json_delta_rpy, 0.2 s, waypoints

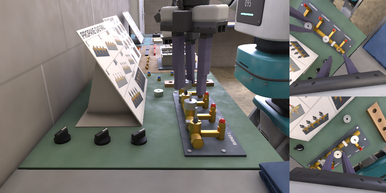R 340 93 98, -8 9 -99, -74 -67 0, 31. L 358 279 147, -1 0 -100, -75 67 1, 47. Base. Camera 431 757 316, 5 -93 -37, -100 -4 -3

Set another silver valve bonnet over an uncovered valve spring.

{"right": {"position": {"x": -0.2, "y": 0.0, "z": -6.9}, "rotation": {"roll": 0.1, "pitch": 0.0, "yaw": 0.0}, "grip": 0.00}, "left": {"position": {"x": -0.1, "y": 0.0, "z": 0.0}, "rotation": {"roll": -0.1, "pitch": -0.1, "yaw": 0.0}}, "base": {"forward": -0.1, "left": 0.0, "turn_left": 0.0}}
